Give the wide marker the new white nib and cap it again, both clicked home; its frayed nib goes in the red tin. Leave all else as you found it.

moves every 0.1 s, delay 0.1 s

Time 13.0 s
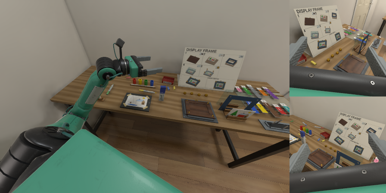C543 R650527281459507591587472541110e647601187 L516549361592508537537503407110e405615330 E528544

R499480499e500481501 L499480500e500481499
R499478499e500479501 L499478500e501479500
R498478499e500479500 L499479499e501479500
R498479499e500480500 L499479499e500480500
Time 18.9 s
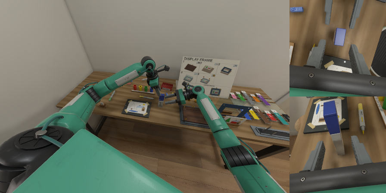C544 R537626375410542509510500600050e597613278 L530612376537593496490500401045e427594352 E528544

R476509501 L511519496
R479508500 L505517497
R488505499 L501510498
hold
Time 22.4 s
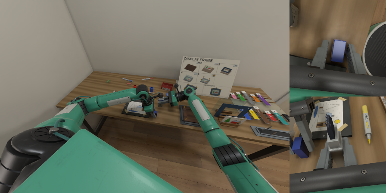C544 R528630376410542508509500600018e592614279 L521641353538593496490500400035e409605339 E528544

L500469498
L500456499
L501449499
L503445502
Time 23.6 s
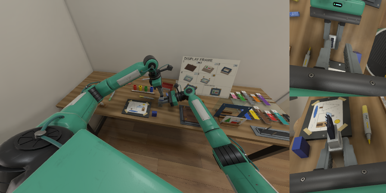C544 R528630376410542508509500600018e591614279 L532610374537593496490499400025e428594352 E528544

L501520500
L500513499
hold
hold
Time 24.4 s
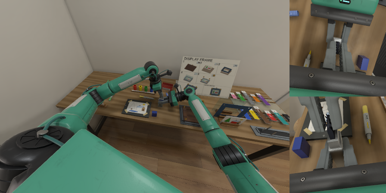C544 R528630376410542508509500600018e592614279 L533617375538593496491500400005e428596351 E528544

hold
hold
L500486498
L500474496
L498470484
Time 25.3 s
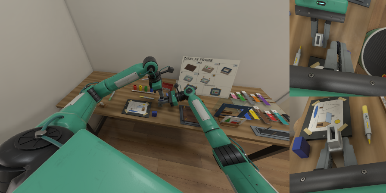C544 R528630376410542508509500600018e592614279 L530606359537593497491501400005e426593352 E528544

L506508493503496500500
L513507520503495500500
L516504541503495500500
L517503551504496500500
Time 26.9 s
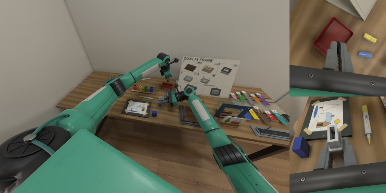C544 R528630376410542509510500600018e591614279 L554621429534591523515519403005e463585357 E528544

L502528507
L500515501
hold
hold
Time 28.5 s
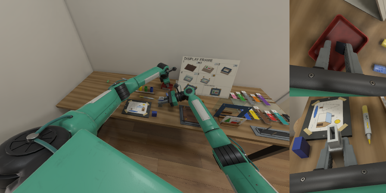C544 R528630376410542508509500600018e591614279 L554637432534591525516521403026e466590355 E528544

L499469498e502491503
L496455497
L490451495500501500500
L475459490499502500500
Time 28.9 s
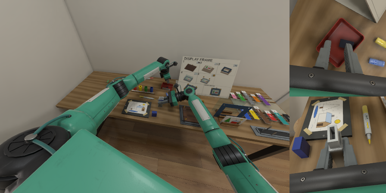C544 R528630375410542508509500600018e591614279 L552620431534591525516521403026e463585357 E528544

L460473485498503500500
L450488482498503499500
L448497481498503499500
L447503480497504500500
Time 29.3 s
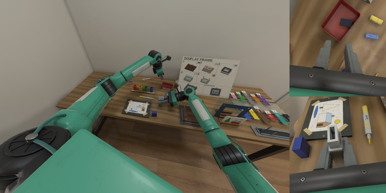C544 R528630376410542508509500600018e591614279 L536614425536591522512519403026e447585358 E528544

L448502480497504500500
L448502479497504500500
L447502479497504499500
L447503480497504499500
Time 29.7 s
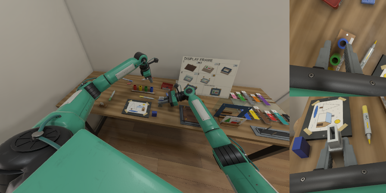C544 R528630376410542508509500600018e592614279 L511615416538591516506515401026e419588352 E528544

L448503481498504500500e455501480
L448503480498504500500
L448503479497504500500
L447502480497504500500
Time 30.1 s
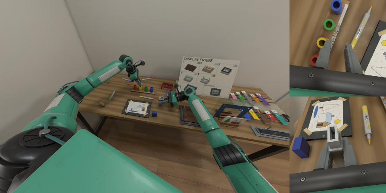C544 R528630376410542508509500600018e592614279 L489617408539591511501512401026e398587342 E528544

L447502480497504500500
L447502480497504500500
L449502480498504500500
L449502480498504499500
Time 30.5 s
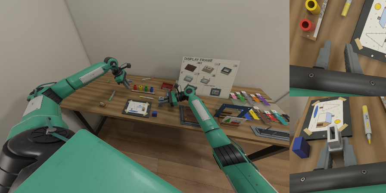C544 R529630376410542508509500600018e592614279 L466618400540592506496508400026e380578330 E528544

L449502480497504499500
L449502481497504500500
L449502481498504500500
L449502480498504500500
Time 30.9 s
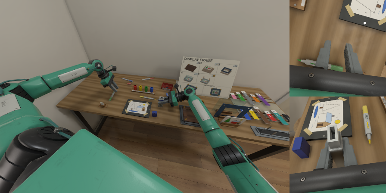C544 R529630376410542508509500600018e592614279 L447619393541591501491505401026e369566320 E528544

L449501480497504500500
L448502480497504500500
L450503480497503500500
L461508477498503500500
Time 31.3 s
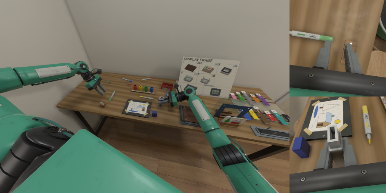C544 R529630376410542508509500600018e592614279 L422621384541591495485501401026e362540306 E528544

L473514475
L488515480499501500500
L498510487
L502505493
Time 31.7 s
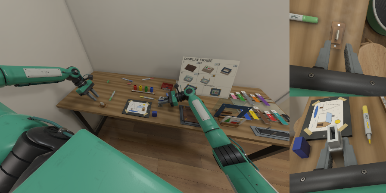C544 R529630376410542508509500600018e592614279 L415626376542591493484500401026e361534302 E528544

L501501497
hold
hold
L507505500500501500500
L513511501
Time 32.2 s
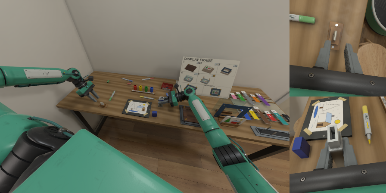C544 R529630376410542508509500600018e592614279 L415627376542591493483500401026e361535303 E528544

L514515501
L511515500
L507514499
L503512499
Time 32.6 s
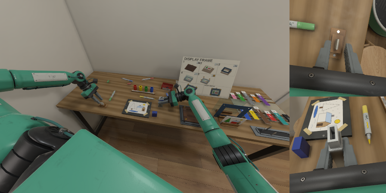C544 R529630376410542508509500600018e592614279 L420634376542591492482500402026e362540306 E528544

L501508499
hold
hold
L500498498501501500474
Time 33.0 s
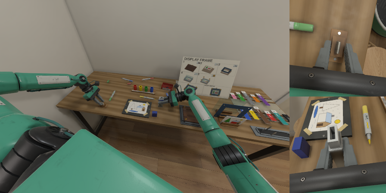C544 R529630376410542508509500600018e592614279 L421637376542591492483500402026e362542307 E528544

hold
L500498499500500500500
hold
hold
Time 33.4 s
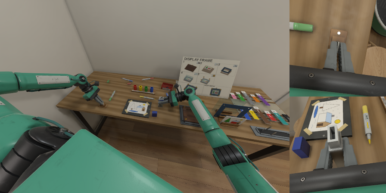C544 R529630376410542508509500600018e592614279 L421637376542591493482500402005e362541307 E528544

hold
L501486498
L503473499
L514466502
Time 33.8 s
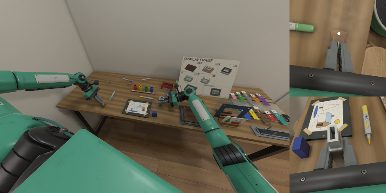C544 R529630376410542508509500600018e592614279 L421632377541591493482500402005e362539306 E528544

L528467505
L539472506
L546478503500499500500
L549483500
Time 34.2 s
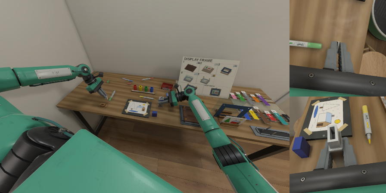C544 R529630376410542508509500600018e592614279 L436620379541591492483500402005e362545309 E528544

L552485497501498499500
L552487496
L551487497500498500500
L551487497500498500500e525548529
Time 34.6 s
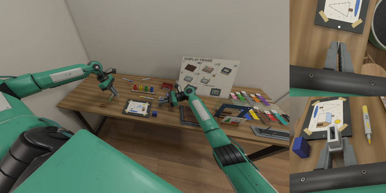C544 R529630376410543508509500600018e592614279 L456615379542591494484500401005e365558315 E528544

L552487497e530541531
L552486497500499499500
L551487497500498499500
L551488496500498500500
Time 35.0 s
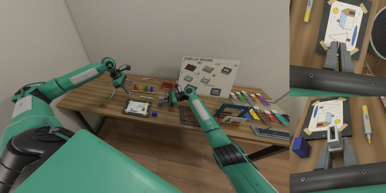C544 R529630376410542508509500600018e592614279 L481609378542590494487500401005e381579331 E528544

L551487496501498500500
L552487497
L552487497500499499500
L552489496500498500500
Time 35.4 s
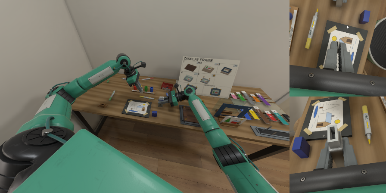C544 R528630376410542508509500600018e592614279 L503604377542591495489500401005e400587343 E528544

L552492496500498500500
L552499495
L550506495
L540511495
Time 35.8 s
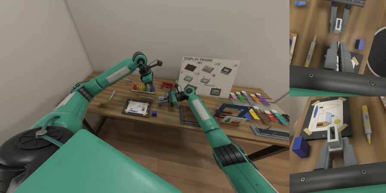C544 R528630376410542508509500600018e592614279 L525604376542591496490500400005e420591352 E528544

L527514496
L514514497
L504512498
L500507498
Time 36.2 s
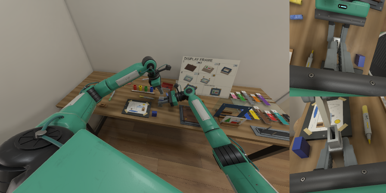C544 R528630376410542508509500600018e591614279 L532610375542591496490500400005e426594352 E528544

hold
hold
hold
L501499500
L502501501500500499500
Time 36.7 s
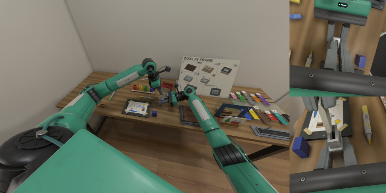C544 R528630376410542508509500600018e592614279 L532611375542591496490500400005e426594352 E528544

L502503500
L501504499
L501503498
L500503498
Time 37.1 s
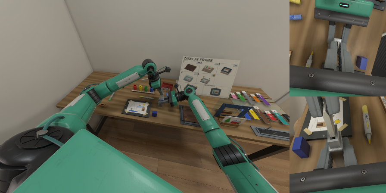C544 R528630376410542508509500600018e592614279 L533613375543590496490500400005e426595351 E528544

L500504498
L500504499
L500503499
hold
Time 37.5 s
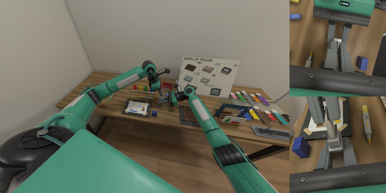C544 R528630376410543508510500600018e591614279 L533614375543590496490500400005e425596351 E528544

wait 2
L501503499
L501507499
L501509499
L501508499
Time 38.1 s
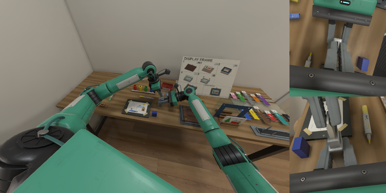C544 R528630376410542508510500600018e592614279 L533616375543590496490500400005e425596351 E528544

L502509499
L502512499
hold
hold
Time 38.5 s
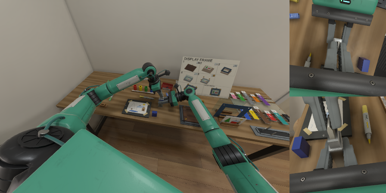C543 R529630376410543509510500600018e592614280 L533617376543590496490500401005e425597351 E528544

L501505500
L500500500
L500498499
L500497499
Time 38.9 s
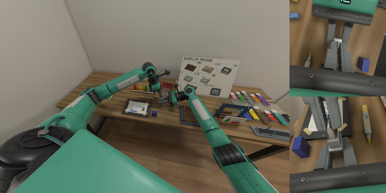C544 R528630376410543508510501600018e591614279 L533617375542590496490500400005e425596351 E528544

hold
hold
hold
hold
L500498499500500500519
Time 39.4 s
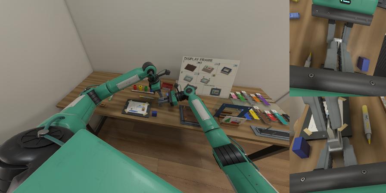C544 R528630376410543508510501600018e592614279 L533616375542590496490500400005e425596351 E528544

hold
hold
hold
L500492498
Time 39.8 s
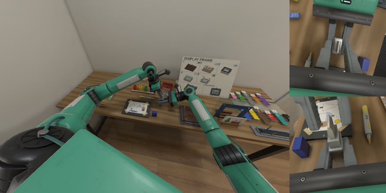C544 R528630376410542508509500600018e592614279 L533616375542590496490500400024e425596351 E528544

L500479498
L494473491501500500516
L483476478501500501500
L472485467500500503500
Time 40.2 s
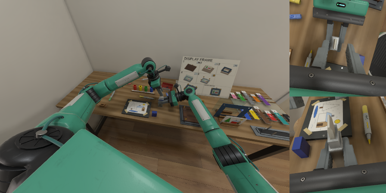C544 R528630376410542508509500600018e591614279 L529607371542591496490501400040e422593351 E528544

L466496462500500503500
L468510463500500503500
L473525467500500503500
L483537477
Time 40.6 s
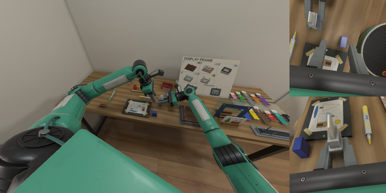C544 R528630376410542508509500600018e592614279 L516611357538592497491501400040e409593346 E528544

L493543489
L499539496
L501527498
L501514499
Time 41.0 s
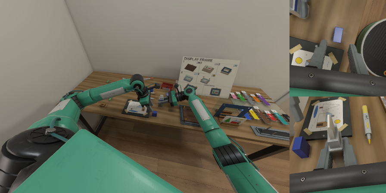C544 R528630376410542508509500600018e592614279 L514627354538593496490500400040e404598341 E528544

L501505499
hold
hold
L507505498
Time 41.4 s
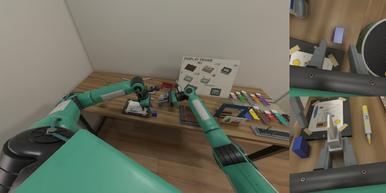C544 R528630376410542508509500600018e592614279 L515628354538593496490500400040e404598341 E528544

L514512497
L515518497
L512519498
L507519498
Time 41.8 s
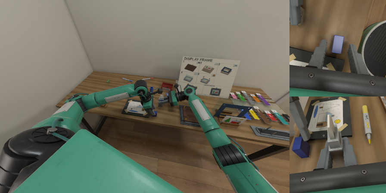C544 R528630376410542508509500600018e591614279 L519635353538593496490500400040e408601341 E528544

L503516498
L501509499
L501502499
hold
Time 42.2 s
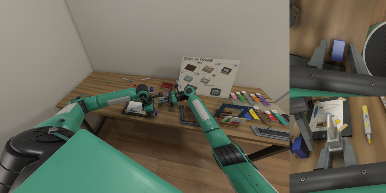C544 R528630376410542508509500600018e592614279 L521640353538593497490500400040e409604340 E528544

L500499498500500500460
hold
hold
hold
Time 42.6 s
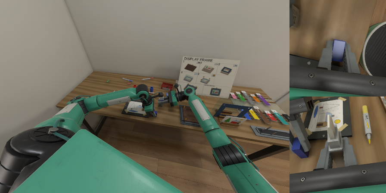C544 R528630376410542508509500600018e592614279 L521640353538593496490500400019e409604340 E528544

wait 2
L500487499
L500473499
L501460499
L500452499
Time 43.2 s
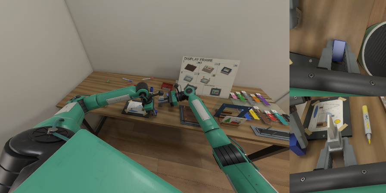C544 R528630376410542508509500600018e592614279 L521633353538593496490500400019e410601342 E528544

L500449499
L502450502
L508454510
L514461521
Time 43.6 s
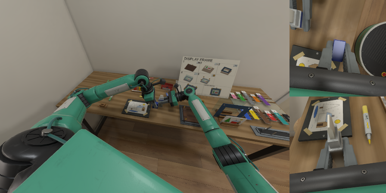C544 R528630376410542508509500600018e592614279 L521614354538593497490500400019e413595347 E528544

L520475532
L523490538e532496511
L521502535e527503506
L517510528e520504503
